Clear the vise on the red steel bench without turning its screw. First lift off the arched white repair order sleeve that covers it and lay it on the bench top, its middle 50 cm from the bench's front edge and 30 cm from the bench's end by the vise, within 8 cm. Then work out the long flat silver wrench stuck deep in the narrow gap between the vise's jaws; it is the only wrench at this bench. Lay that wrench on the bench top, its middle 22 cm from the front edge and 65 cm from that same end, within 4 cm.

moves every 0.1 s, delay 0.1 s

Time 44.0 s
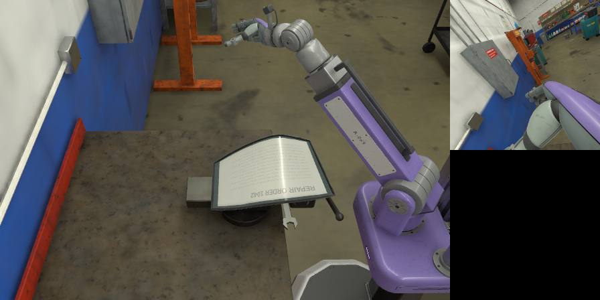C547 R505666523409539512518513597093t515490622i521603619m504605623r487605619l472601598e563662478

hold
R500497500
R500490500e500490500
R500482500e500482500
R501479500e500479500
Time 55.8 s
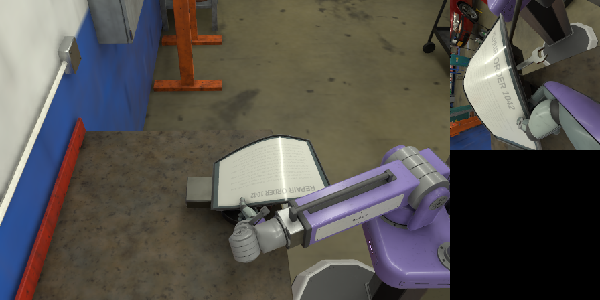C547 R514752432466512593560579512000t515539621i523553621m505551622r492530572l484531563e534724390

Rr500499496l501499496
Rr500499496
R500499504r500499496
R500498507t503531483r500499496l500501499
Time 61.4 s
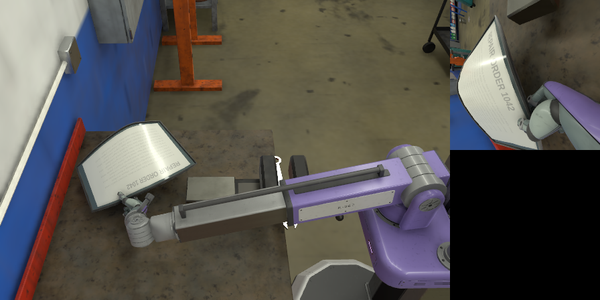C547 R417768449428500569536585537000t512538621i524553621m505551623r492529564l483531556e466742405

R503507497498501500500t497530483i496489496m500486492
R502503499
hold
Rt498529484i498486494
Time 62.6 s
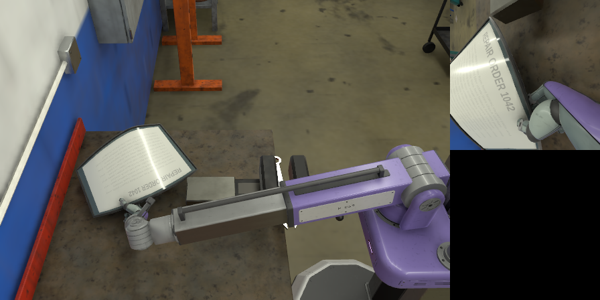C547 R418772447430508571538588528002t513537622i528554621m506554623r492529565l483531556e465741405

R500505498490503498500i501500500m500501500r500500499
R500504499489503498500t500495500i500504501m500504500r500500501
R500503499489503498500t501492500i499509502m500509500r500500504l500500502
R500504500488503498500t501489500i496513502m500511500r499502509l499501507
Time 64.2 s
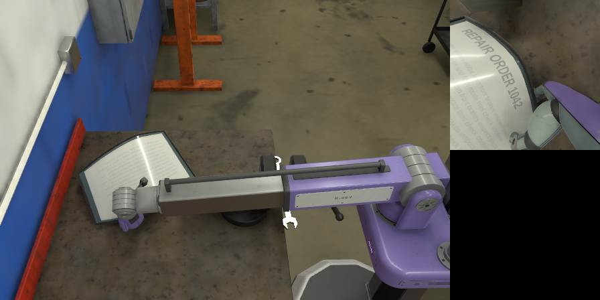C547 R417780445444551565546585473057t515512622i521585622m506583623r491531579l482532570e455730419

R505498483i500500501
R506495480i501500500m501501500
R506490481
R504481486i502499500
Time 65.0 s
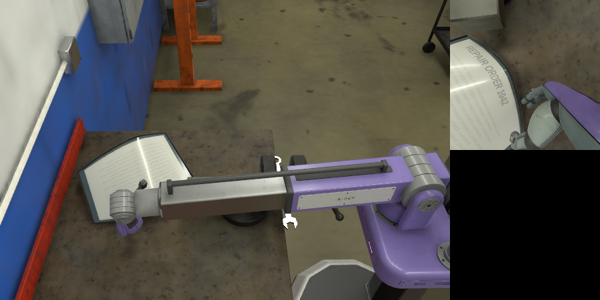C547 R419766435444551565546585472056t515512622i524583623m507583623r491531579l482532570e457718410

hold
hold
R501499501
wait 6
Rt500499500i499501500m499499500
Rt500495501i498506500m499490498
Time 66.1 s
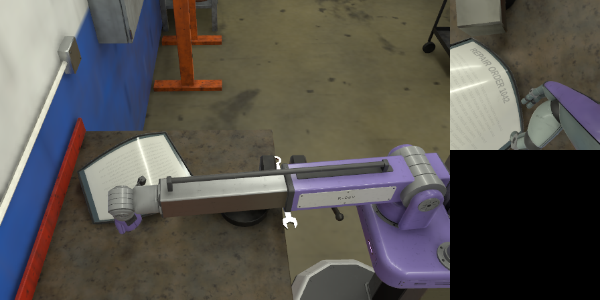C547 R419765435444551565546585472056t515512622i524584623m507583623r491531579l482532570e457716410

Rt500487501i495513498m498472488
Rt500482500i494516496m499461474
Rt500483499i494513496m501469471
Rm501483481
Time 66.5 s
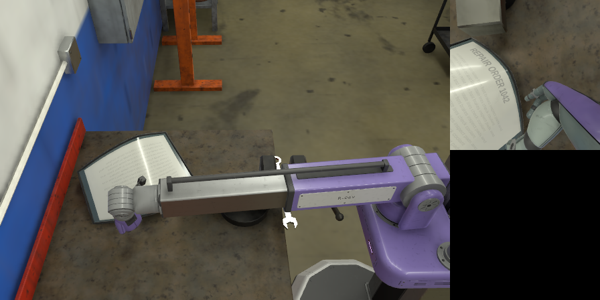C547 R419765435444551565546585472064t515492623i516602619m506542596r491531579l482532570e457716410

Rm501494492
Rm500496493
hold
R502495500t500504500i500497501
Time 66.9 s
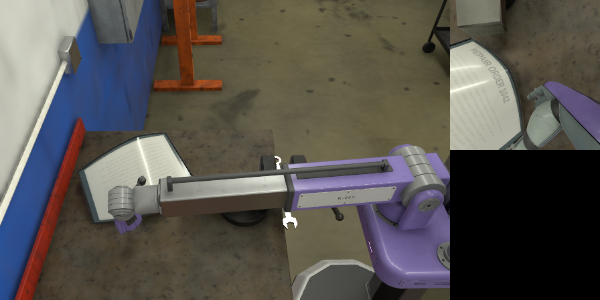C547 R419765435444551565546585472065t515490622i516603619m506537587r491531579l482532570e457716410

R502490499t501508500i500494502
R502482500t500510500i499491503
R502474502501499501500t500510499i500490502
R499469510503498503500t500510500i500490502
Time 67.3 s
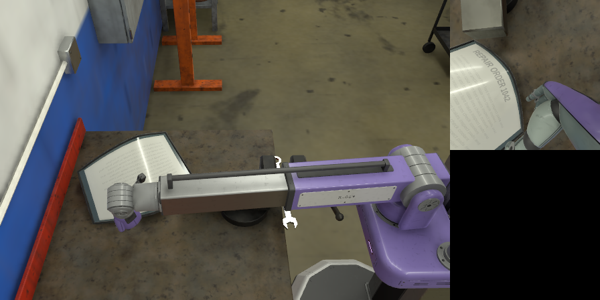C547 R419759434443551565545585473049t515500622i515594621m506536587r491531579l482532570e458711410

R495469521505497506500t500511500i500490502
R490472536507495509500t500510500
R487478549510493511500t500500501i500490501r500500499
R485480559513491513500t501507500i501482500m501499497r500499497l501500498
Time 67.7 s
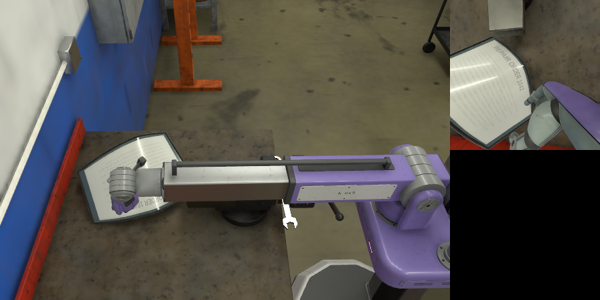C547 R414746450432535565535593487033t515510623i516580623m506536586r491531578l482532570e461705418

R486480563515489514500t500497500i500499500m501500500r500500499l500501501
R488478565517488514500t499500499m500500501
R491475565520488513500t499500500i499506500
R495473563522487512500t500503500i500503500l500500501
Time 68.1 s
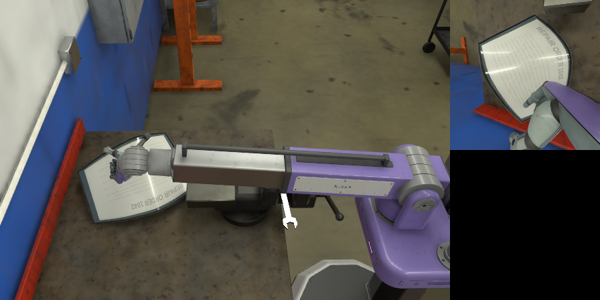C547 R408736476418506557518597515031t515512622i515580623m506536587r491531578l482533570e467708437

R499471560523486511500
R503470556524485510500
R507469551525485509500i499501500
R510470546526486507500
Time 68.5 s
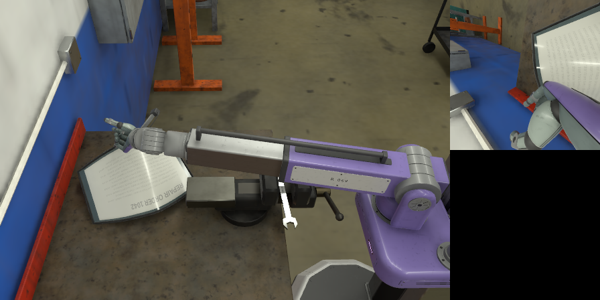C547 R409725495410482540502590544030t515513622i515582623m506536587r491531578l482532570e476711456

R513472539527486506500
R516475534527485504500
R520478529527485503500
R522481523527486502500
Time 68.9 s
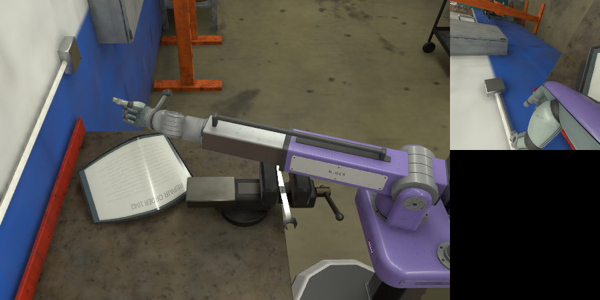C547 R415713510406467507483564575031t515513622i515582623m506536587r491531578l482532570e488714473

R524485518527486501500
R526488514527485500500
R529493510526485499500
R531497507526485497500
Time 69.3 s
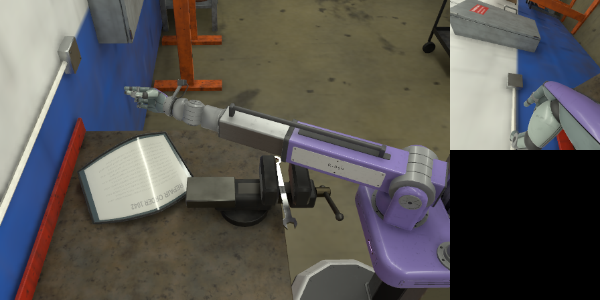C547 R424710513407470480469537588031t515513622i515582623m506536587r491531578l482532570e501718487

R534501504526484496500
R536506501525484496500
R539511498525483496500
R542516496525483495500
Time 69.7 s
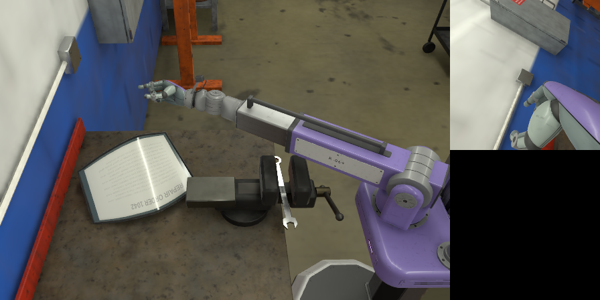C547 R440714512414491449449504586031t515513622i515582623m506536587r491531578l482532570e516720499

R545520495524482494500
R548524494523481493500
R551527493522481493500
R555529492520481492500
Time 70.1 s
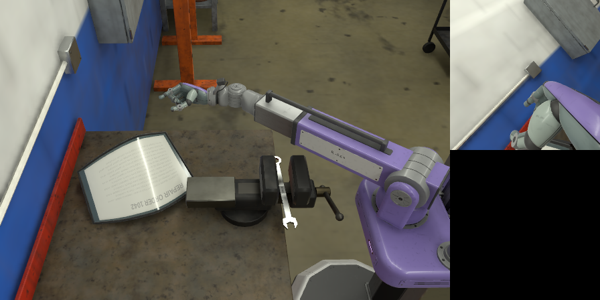C547 R461725509430518431429486569031t515513622i515582623m506536587r491531578l482532570e533722508

R557530491518481492500
R559530491517480492500
R559529492515480492500
R560528492513481491500
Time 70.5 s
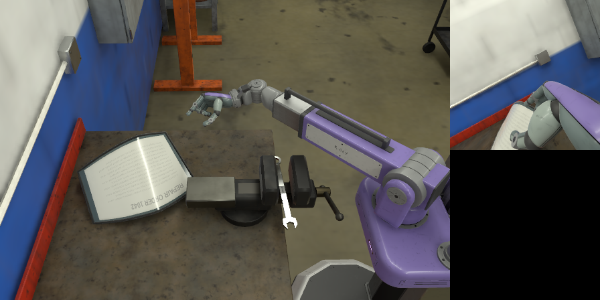C547 R482737505449539423414482547031t515513622i515582623m506536587r491531578l482532570e549724514

R561526491511481491500
R561524491509481492500
R562522491508481492500
R562520491506482492500
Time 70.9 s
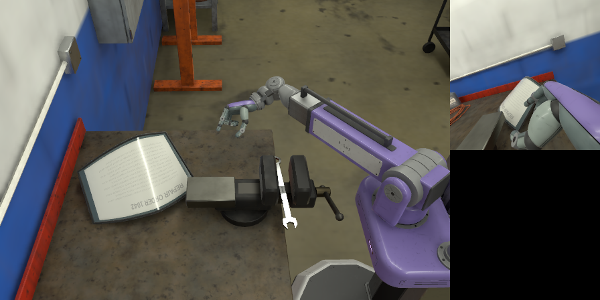C547 R508748501475554420403488522031t515513622i515582623m506536587r491531578l482532570e563726517

R563517491504482492500
R560514491503483493500
R553510491502485494500
R541507493501488495500
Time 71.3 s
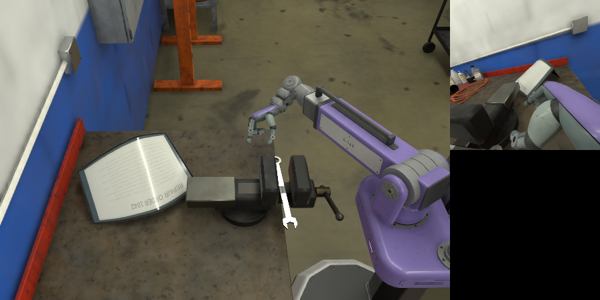C547 R533755498497559419400496501031t515513622i515582623m506536587r491531578l482532570e575727518

R529504495500491496500
R517502497500494497500
hold
hold
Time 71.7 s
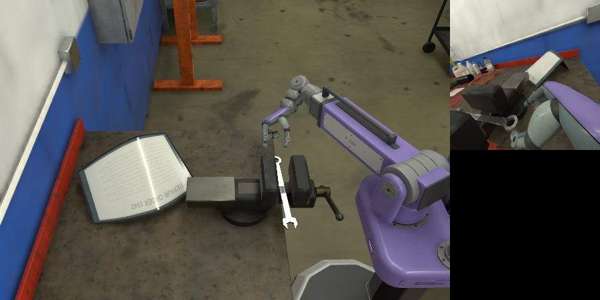C547 R542756496506559419400500492031t515513622i515582623m506536587r491531578l482532570e578727519

hold
hold
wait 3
R499500499
hold
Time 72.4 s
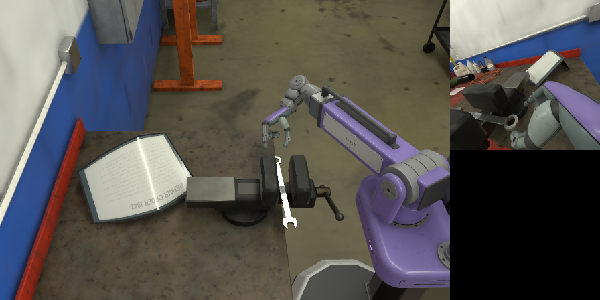C547 R542756496507559420400501492031t515513622i515582623m506536587r491531578l482532570e578727519

hold
R500500499
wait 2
R500501497499500500500
R500504494
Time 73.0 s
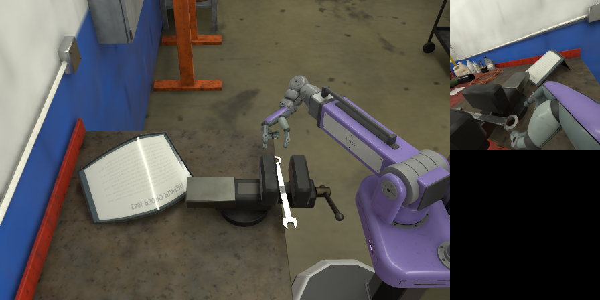C547 R542757495507558419400500492031t515513622i515582623m506536587r491531578l482532570e578727519

R500508490498499500500
R500511487498499500500
R500512485
R500511485499500500500
